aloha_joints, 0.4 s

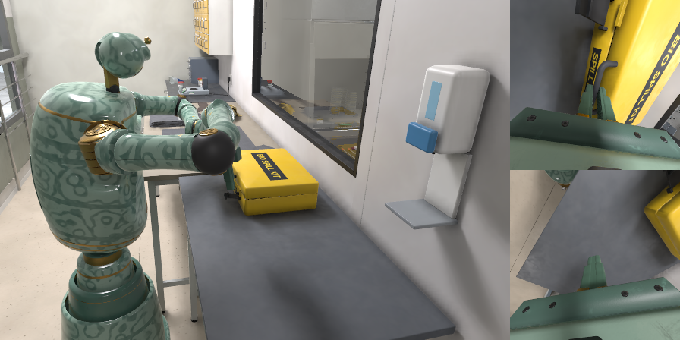R joints 113 46 -93 130 -126 115 -100, 407 -182 203, 15 -10 -98, 57 82 1, 0. L joints 89 48 -95 135 74 -103 33, 462 167 101, 55 0 -84, 84 0 55, 10. Torso joints 275. Base. Camera 206 -1160 663, 25 89 -38, 97 -26 3
[1.545, 0.830, -1.660, 2.353, 1.284, -1.801, 0.574, 0.09, 1.976, 0.803, -1.616, 2.273, -2.205, 2.008, -1.738, 0.00, 0.275, 0.000, 0.000, 0.000]

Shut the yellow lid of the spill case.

[1.540, 0.820, -1.666, 2.349, 1.286, -1.804, 0.570, 0.07, 1.976, 0.806, -1.615, 2.275, -2.205, 2.008, -1.738, 0.00, 0.275, 0.000, 0.000, 0.000]
